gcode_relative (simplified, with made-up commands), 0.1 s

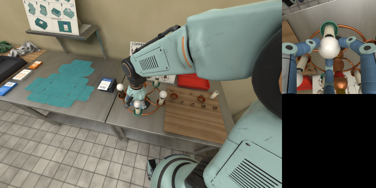R 332 203 1065, 0 0 -100, 87 50 0, 38, tips 0 -27 147, 23 14 146, -23 14 146. Base. Head -4 54. Camera 44 205 1547, 59 -4 -81, -7 -100 0

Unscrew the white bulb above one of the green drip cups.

G91 G1 X-0.6 Y0.2 Z0.2 A0.0 B0.1 C12.0 S23.3
